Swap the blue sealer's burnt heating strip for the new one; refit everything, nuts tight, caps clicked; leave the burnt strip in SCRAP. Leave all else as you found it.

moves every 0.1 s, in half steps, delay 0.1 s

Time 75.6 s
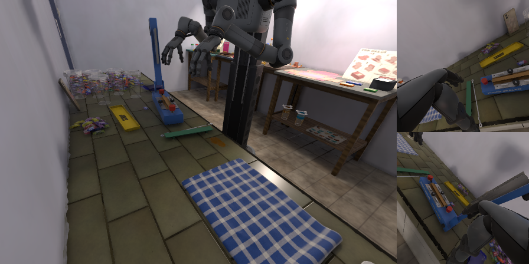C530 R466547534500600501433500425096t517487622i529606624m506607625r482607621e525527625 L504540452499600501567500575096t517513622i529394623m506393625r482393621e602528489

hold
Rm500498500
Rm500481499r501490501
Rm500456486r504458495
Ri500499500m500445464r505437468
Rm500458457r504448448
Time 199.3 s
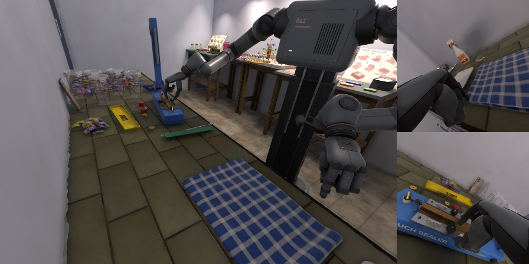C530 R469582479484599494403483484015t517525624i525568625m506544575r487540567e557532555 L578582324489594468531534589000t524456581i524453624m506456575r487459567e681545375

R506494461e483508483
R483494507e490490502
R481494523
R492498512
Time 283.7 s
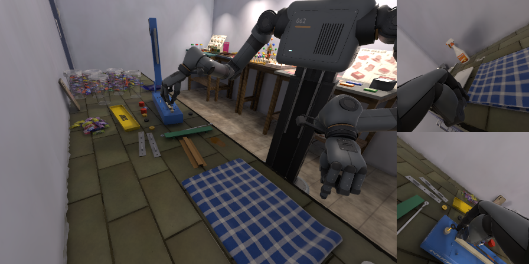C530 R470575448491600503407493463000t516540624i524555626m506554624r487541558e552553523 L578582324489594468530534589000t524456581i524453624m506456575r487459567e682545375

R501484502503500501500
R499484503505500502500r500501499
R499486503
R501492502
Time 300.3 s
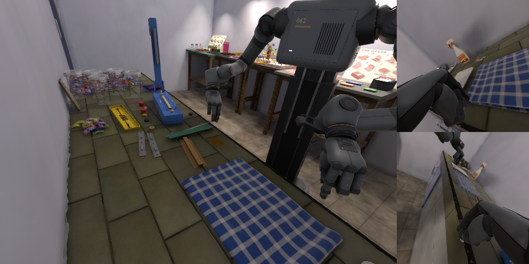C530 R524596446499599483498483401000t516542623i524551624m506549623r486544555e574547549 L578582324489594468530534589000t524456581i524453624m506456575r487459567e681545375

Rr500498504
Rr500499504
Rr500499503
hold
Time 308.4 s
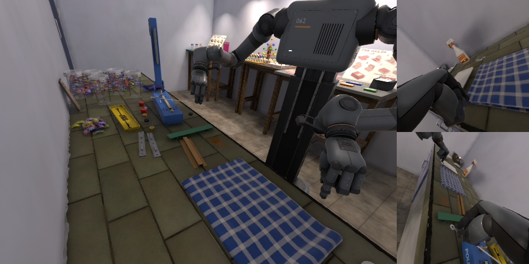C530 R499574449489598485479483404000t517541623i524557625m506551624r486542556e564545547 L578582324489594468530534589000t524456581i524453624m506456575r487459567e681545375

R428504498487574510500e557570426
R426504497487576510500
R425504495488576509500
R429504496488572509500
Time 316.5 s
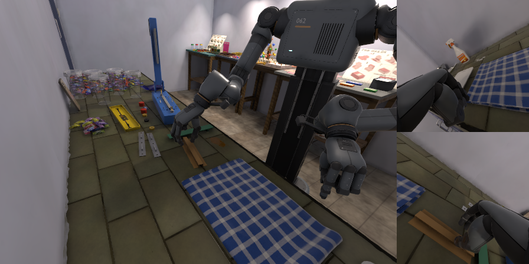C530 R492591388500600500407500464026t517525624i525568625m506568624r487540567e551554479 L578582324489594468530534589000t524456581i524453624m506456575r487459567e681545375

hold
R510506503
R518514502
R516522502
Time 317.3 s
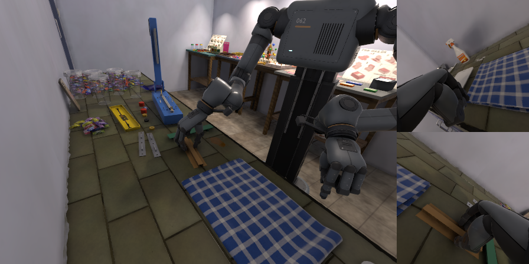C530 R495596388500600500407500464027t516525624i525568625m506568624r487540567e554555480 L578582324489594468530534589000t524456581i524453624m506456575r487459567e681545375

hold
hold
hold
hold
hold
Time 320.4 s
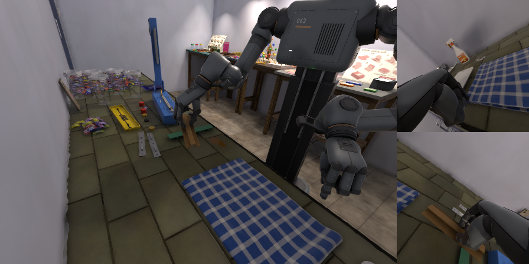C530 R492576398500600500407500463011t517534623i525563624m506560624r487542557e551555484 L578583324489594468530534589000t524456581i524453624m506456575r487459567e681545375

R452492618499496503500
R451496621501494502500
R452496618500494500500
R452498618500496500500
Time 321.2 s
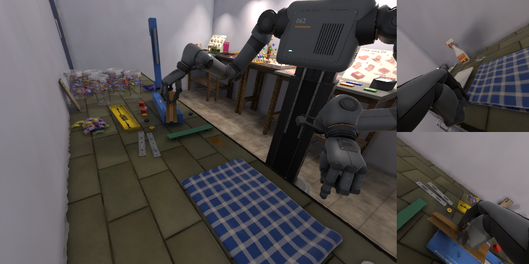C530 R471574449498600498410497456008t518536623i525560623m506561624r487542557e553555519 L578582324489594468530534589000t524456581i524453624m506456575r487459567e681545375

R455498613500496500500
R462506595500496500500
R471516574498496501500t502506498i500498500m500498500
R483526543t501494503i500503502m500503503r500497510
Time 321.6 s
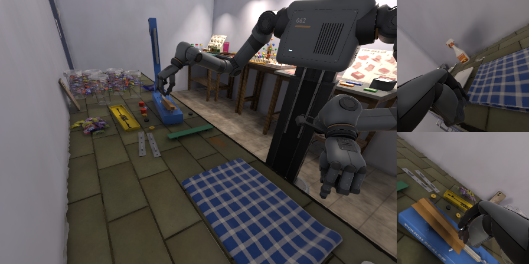C530 R461575473497600497412496452000t516543621i525559623m506554622r486543556e556550534 L578582324489594468530534589000t524456581i524453624m506456575r487459567e681545375

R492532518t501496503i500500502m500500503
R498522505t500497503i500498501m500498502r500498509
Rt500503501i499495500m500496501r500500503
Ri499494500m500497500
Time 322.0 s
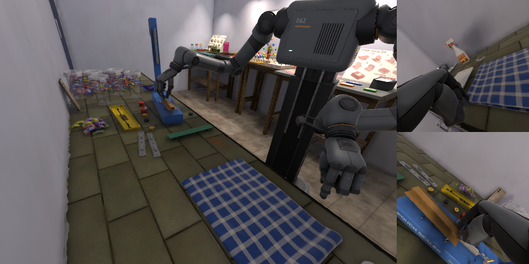C530 R460579475497600497412496452000t517539624i525559625m506554625r487540566e557550535 L578582324489594468530534589000t524456581i524453624m506456575r487459567e681545375

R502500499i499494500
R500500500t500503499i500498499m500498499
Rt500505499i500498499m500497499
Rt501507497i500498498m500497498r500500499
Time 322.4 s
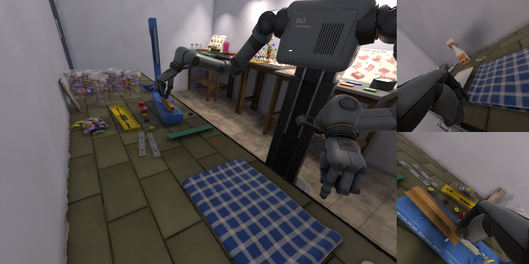C530 R460579475497600497412496452000t517542624i524554625m506551625r487540567e557550535 L578582324489594468530534589000t524456581i524453624m506456575r487459567e681545375

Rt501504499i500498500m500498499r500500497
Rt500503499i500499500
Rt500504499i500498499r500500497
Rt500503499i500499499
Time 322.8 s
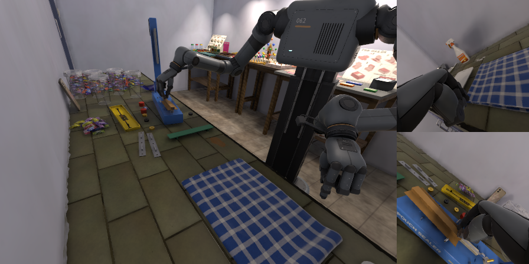C530 R460579475497600497412496452000t516543624i524554625m506551625r487540563e557550535 L578582324489594468530534589000t524456581i524453624m506456575r487459567e681545375

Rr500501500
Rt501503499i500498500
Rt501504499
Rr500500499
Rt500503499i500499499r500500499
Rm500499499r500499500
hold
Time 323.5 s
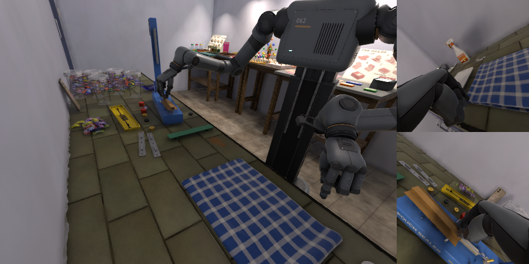C530 R460579475497600497412496452000t517543624i524554625m506551625r487541563e557550535 L578582324489594468530534589000t524456581i524453624m506456575r487459567e681545375

Rt501504499i500498500m500498499r500500501
Rr500500499
R502498495497502499500t500501499i500499499m500500499r500501500
R505498485497504497500t500493500i501506500m500507500r500500501
R508496477495506498500t500485500i501513501m500514500r500500503
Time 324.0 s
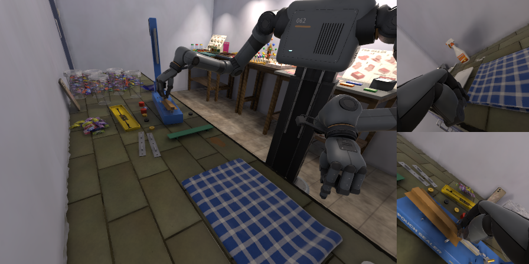C530 R461579474498600496412496454000t517542623i524556624m506553624r487541563e557551534 L578582324489594468530534589000t524456581i524453624m506456575r487459567e681545375

R509496475495508498500t500484500i501513500m500515500r500499503
R509496475494510496500i501508500m500510500
R509496473492510497500r500500501
R509496473492508497500
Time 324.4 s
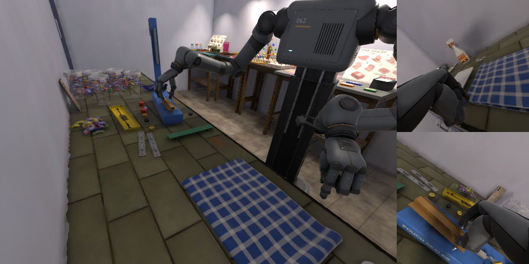C530 R463578469500600492409497459024t517527623i525568625m506567624r487540566e557552531 L578582324489594468530534589000t524456581i524453624m506456575r487459567e681545375

R511498474494508496500
R508502477495506498500
R506508483496504500500
R504514490497504499500
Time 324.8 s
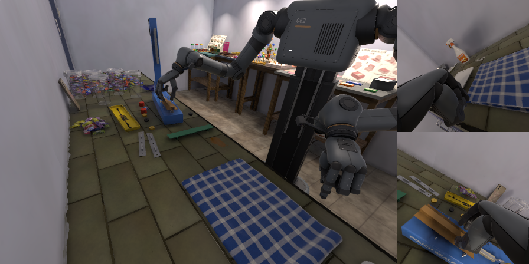C530 R465579463501599487407496464026t517526623i525568625m506568624r487540566e559555527 L578582324489594468530534589000t524456581i524453624m506456575r487459567e681545375

R502516495t500501500i500498500
R501514497t500505500i499494500m500496500
hold
Rt500504500i499494499m500495500
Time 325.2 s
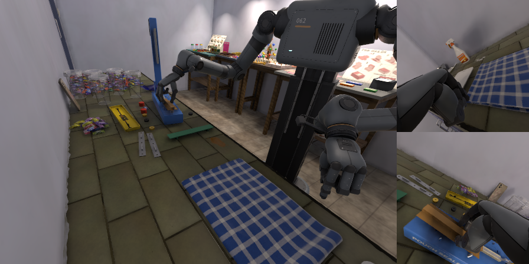C530 R465581462501599487406496465019t517529623i525564625m506565624r487540566e559555526 L578582324489594468530534589000t524456581i524453624m506456575r487459567e681545375

R500504500t500504500i499494499m500495500
Rt500504500i499494500m500495500
Rt500504500i500501500m500495500
Rt500502500i500499500m500499500
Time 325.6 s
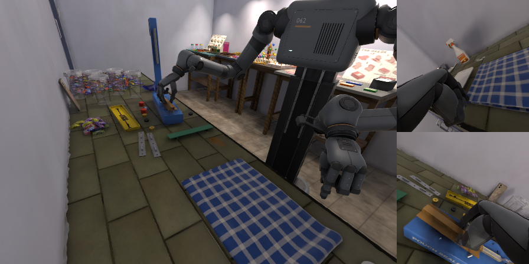C530 R465581462501599487406496465013t517531624i525560625m506561625r487540566e559555526 L578582324489594468530534589000t524456581i524453624m506456575r487459567e681545375

Rt501506498i500496498m500498498r500500499
Rt501511496i499493497m500496497r500500497
Rt501513495i499492497m500494497
Rt501513496r500500497
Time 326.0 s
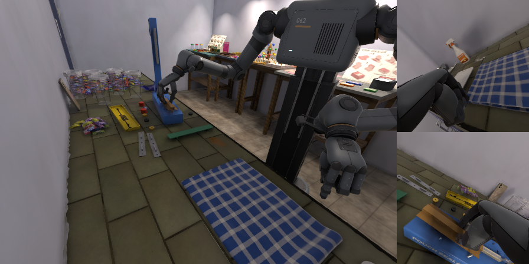C530 R465581462501599487406497465012t517532623i525560624m506560624r487540564e559555526 L578582324489594468530534589000t524456581i524453624m506456575r487459567e681545375

Rr500500497
Rr500500497
hold
Rt502512497r500500497
R500498500
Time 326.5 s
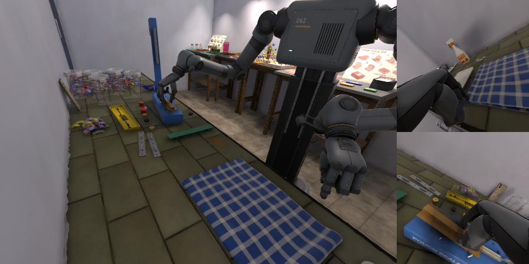C530 R465581462501599487406497465011t516533623i525560624m506560624r487540561e559555526 L578582324489594468530534589000t524456581i524453624m506456575r487459567e681545375

R500492500
R500488500r500501498
R500484500
R500488500
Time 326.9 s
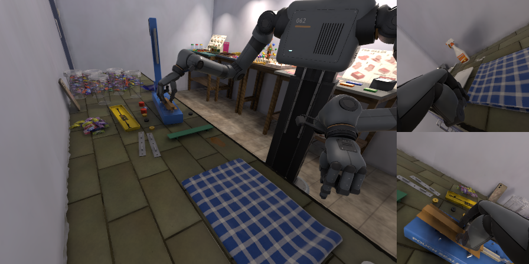C530 R465580462501599487406497465011t517532623i525560624m506560624r487541558e559555526 L578582324489594468530534589000t524456581i524453624m506456575r487459567e681545375

R500494500r500501499
hold
hold
hold
R496498510502498499500
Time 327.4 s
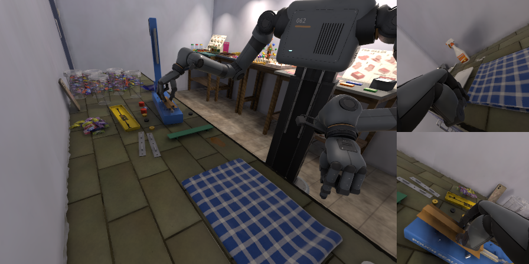C530 R465579462501599487406497465011t517532623i525560624m506560624r487542556e559555526 L578582324489594468530534589000t524456581i524453624m506456575r487459567e681545375

R492498523506498500500
R487500531508498499500
R486502536508498499500
R486502536509498501500
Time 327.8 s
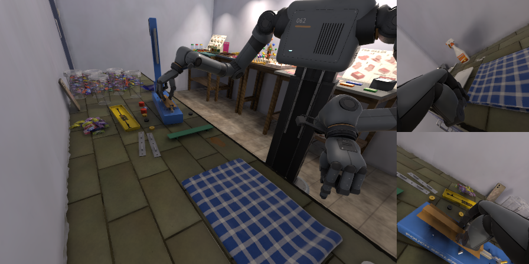C530 R463578467502600491407499464011t517532623i525560624m506560624r487542556e557554528 L578582324489594468530534589000t524456581i524453624m506456575r487459567e681545375

R487504533509498501500
R487504527507500501500
R489504522505500502500
R496502512
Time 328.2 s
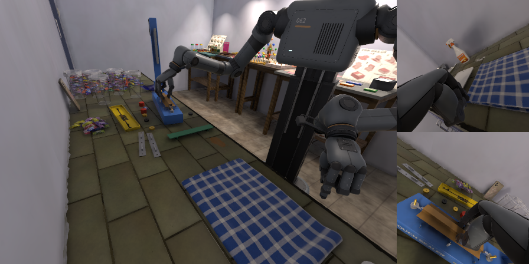C530 R460579474501600497407500463011t517532623i525560624m506560624r487542556e556552531 L578582324489594468530534589000t524456581i524453624m506456575r487459567e681545375

R500500504
hold
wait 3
R500506500
R500510500499500498500
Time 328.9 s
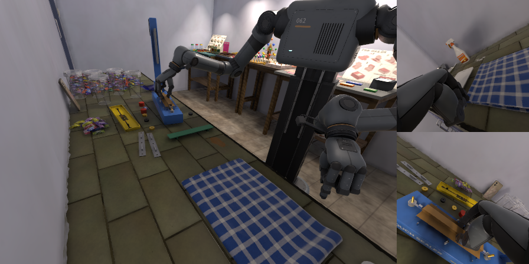C530 R460579475501600498407500463011t517532623i525560624m506560624r487542556e556552531 L578582324489594468530534589000t524456581i524453624m506456575r487459567e681545375

R502512499
R500512500
R500514500
R500512500
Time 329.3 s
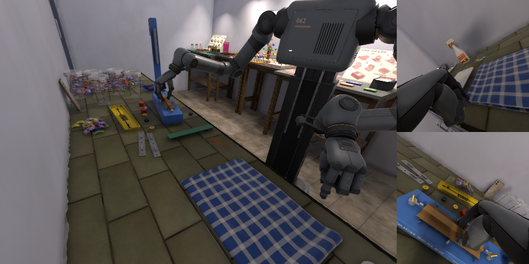C530 R460582475502600497407501463011t517532623i525560624m506560624r487542556e557552531 L578582324489594468530534589000t524456581i524453624m506456575r487459567e681545375

hold
R501502502
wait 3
Rt500506498i500496499m500497499
Rt501500500i500499500m500499500
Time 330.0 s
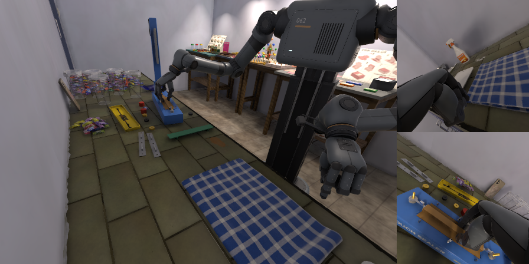C530 R460583475502600497407501463013t517531623i525561625m506560624r487542556e557552531 L578582324489594468530534589000t524456581i524453624m506456575r487459567e681545375

Rt500499500i500501500m500501500
R500502500t500499500i500502500m500502500
Rt500498500i500503500m500503500
Rt500497500i500503500m500503500
Rt500494500i501506500m500506500r500499504
Rt500493500i501507500r500499505
Ri501507500r500500506
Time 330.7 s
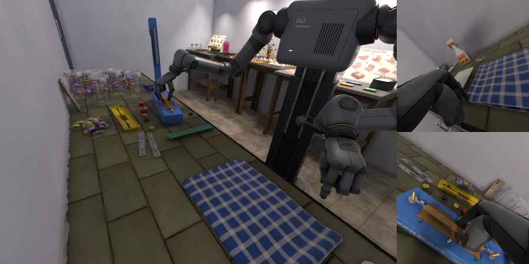C530 R460583475502600497407501463021t517528623i525564624m506565624r487541558e557552531 L578582324489594468530534589000t524456581i524453624m506456575r487459567e681545375

Rt500495500i501506500m500503501r500499506
Rr500499505
Rt500499501i500501501
Rt500505500m500499500
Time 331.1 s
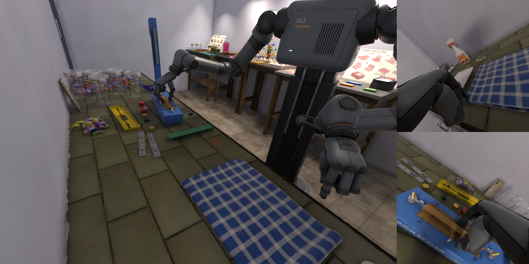C530 R460583475502600497407501463030t517523623i526570624m506568624r487540566e557552531 L578582324489594468530534589000t524456581i524453624m506456575r487459567e681545375

Rt500511498i500497499m500497499r500500498
Rt501515496i500494498m500494498r500500497
R499492498t501510498
R500474500t500493502i500501501m500503501r500500502
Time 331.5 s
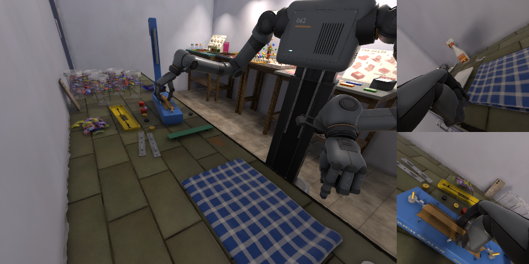C530 R460584475502600497407501463018t517532622i525567624m506565623r487540564e557552531 L578582324489594468530534589000t524456581i524453624m506456575r487459567e681545375

R496462491501502502500i500500502m500503502
R494464474i500499501r500500503
R490482448i500496500m500501500
R483504421501504502500t500504500i500499500m500499500
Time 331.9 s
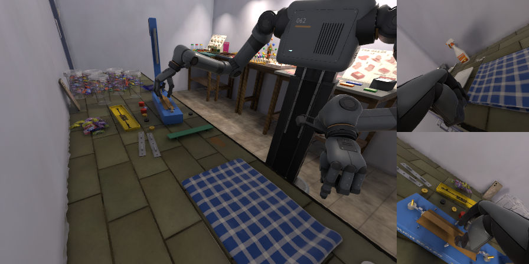C530 R459577473501600498407500464024t517526624i525566625m506567625r487540566e554552530 L578582324489594468530534589000t524456581i524453624m506456575r487459567e681545375

R478518397501506504500t500510498i500497499m500497499r500500498
R477524382500506504500t500506500i500498500m500496500r500501500
R474526377500504504500t500501500i500499500m500500501r500500501
R476526374500504504500t500503500i500497500m500499500r500500499
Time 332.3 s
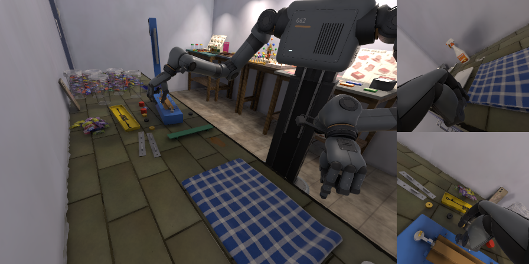C530 R455580452499600498406499467014t517533623i525563624m506564624r487540566e547552516 L578582324489594468530534589000t524456581i524453624m506456575r487459567e681545375

R476526374500506504500t500499500i500501500r500499500
R476526374500506504500t500504499i500498500m500497499r500500499
R475526379500506506500t500499500i500501500m500498500r500500501
R478524390t500502500i500499500m500499500
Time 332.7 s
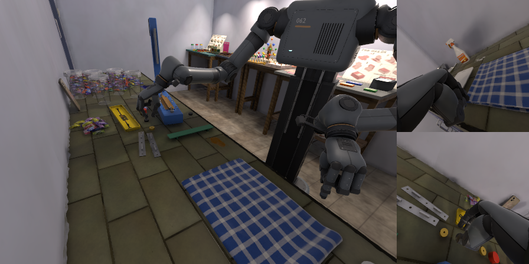C530 R448586422497600499404496471012t517534623i525561624m506562624r487540566e538548488 L578582324489594468530534589000t524456581i524453624m506456575r487459567e681545375

R484518412498504505500t500506498i500497499m500498499r500500498
R489512440t501511497i500494498m500496498r500500497
R493508466t500497501i500501501m500500501r500500501
Ri500503501
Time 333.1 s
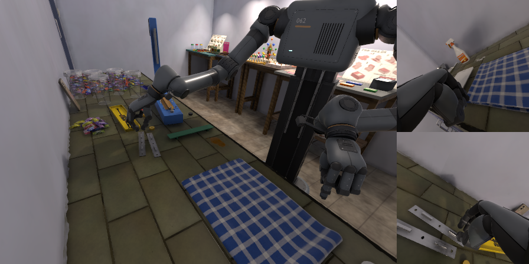C530 R445590405494600498404494473001t518541621i524557623m506559623r487540564e536541475 L578582324489594468530534589000t524456581i524453624m506456575r487459567e681545375

hold
R501502502
hold
hold
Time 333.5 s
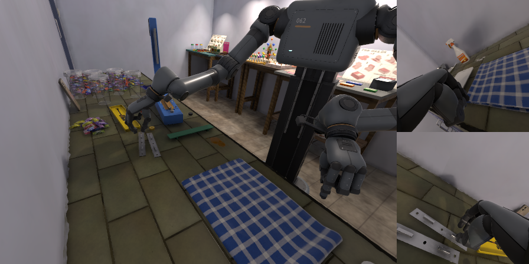C530 R445590405494600498404493473012t517533624i525561624m506561625r487540567e536541475 L578582324489594468530534589000t524456581i524453624m506456575r487459567e681545375

hold
R503514501500506500500
R503528501500510500500
R503532501502510499500
R502528499500510500500t500503500i500498500m500497500
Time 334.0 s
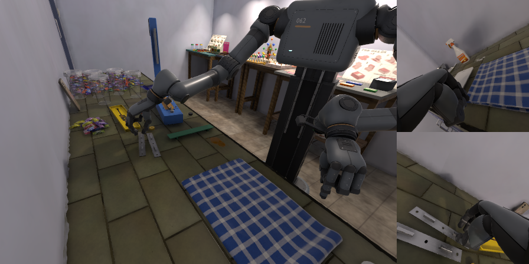C530 R445594405494600498403493478013t517533624i525561624m506561625r487540567e537541473 L578582324489594468530534589000t524456581i524453624m506456575r487459567e681545375

R503518501t500505500i500496500m500495500
R503508501500502500500i500496500m500495500
R501510502t500505500i500495500m500499499
Rt500501500i500495500
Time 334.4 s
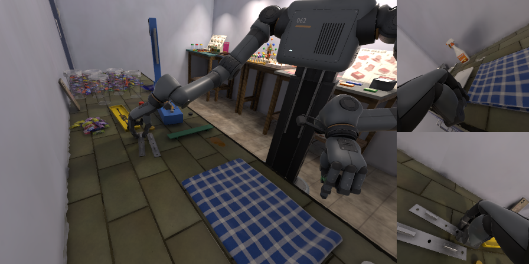C530 R445596405493600498402493481007t517535624i524558625m506560626r487540567e537541472 L578582324489594468530534589000t524456581i524453624m506456575r487459567e681545375

Ri500495500
Rt501505498i500498499m500495498
Rt502515495i500494497m500491496r500500498
R501508502t503524491i499490495m500487494r500500497
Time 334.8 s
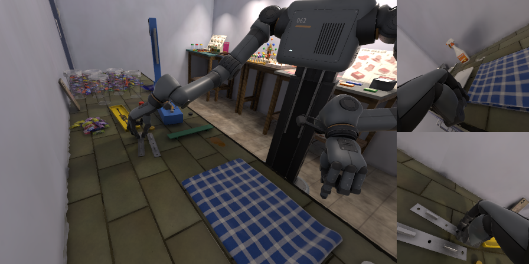C530 R445596405493600498402493481005t517537623i524555625m506561625r487540567e537541472 L578582324489594468530534589000t524456581i524453624m506456575r487459567e681545375

R501496502t503526489i499487494m500485493
R501480502r500500497
R499468503r500500497
R500466500i499489495r500500497
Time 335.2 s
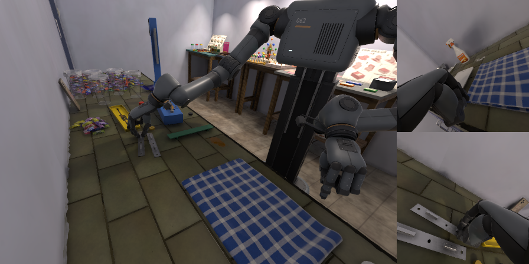C530 R445595405494600499402494481004t516538623i524554624m506561625r487540564e537541473 L578583324489594468530534589000t524456581i524453624m506456575r487459567e681545375

R501478502
R500490500r500500497
hold
hold
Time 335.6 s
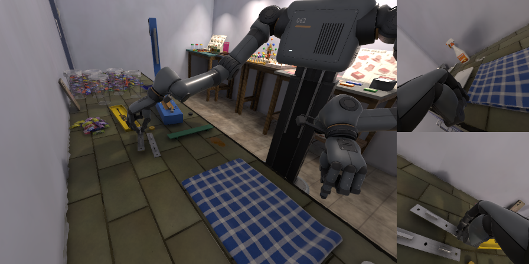C530 R446590405494600499402493481004t516538623i524554624m506561625r487540560e537541474 L578582324489594468530534589000t524456581i524453624m506456575r487459567e681545375

Rr500501498
hold
hold
R500484504r500501499
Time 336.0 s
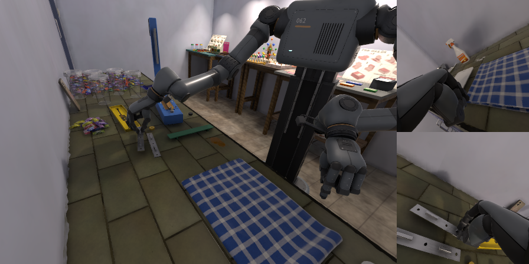C530 R445590405494600499402493481004t516538623i524554624m506561625r487541558e537541473 L578582324489594468530534589000t524456581i524453624m506456575r487459567e681545375

R501468513
R504466537498498501500
R506472564e505528567
R506478597499496503500
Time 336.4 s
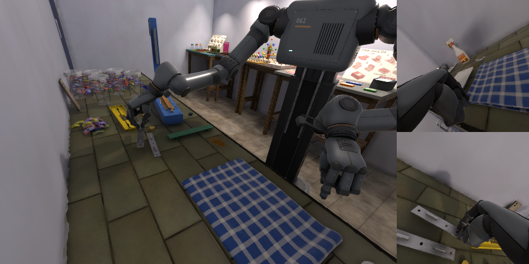C530 R446585410493600498402493480004t515538623i524554624m506561625r487542557e537545482 L578583323489594468530534589000t524456581i524453624m506456575r487459567e681545375

R508480617499494503500
R510482627496494501500
R510482627496496501500
R510482627497496503500
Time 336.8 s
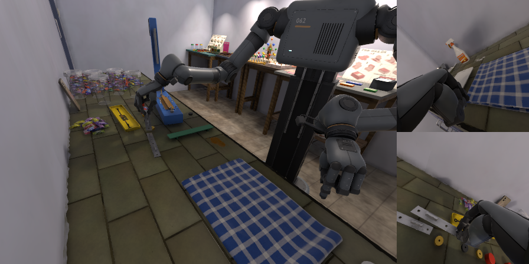C530 R447581432491600496403491477004t515538623i524554624m506561625r487542557e541551498 L578582324489594468531534589000t524456581i524453624m506456575r487459567e681545375

R510482627499496503500
R510482627498494501500
R510482621496494501500
R507484605
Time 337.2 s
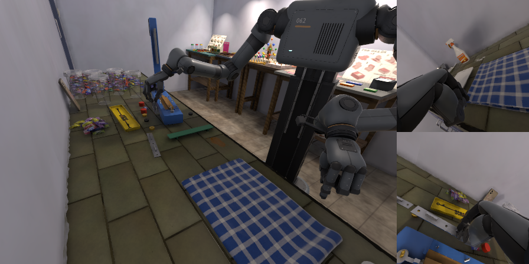C530 R450576462489599494404488473004t515538623i524554624m506561625r487542557e551553524 L578582324489594468531534589000t524456581i524453624m506456575r487459567e681545375

R507490583498498501500
R504504552500498500500
R502516527
R500514511500500500500
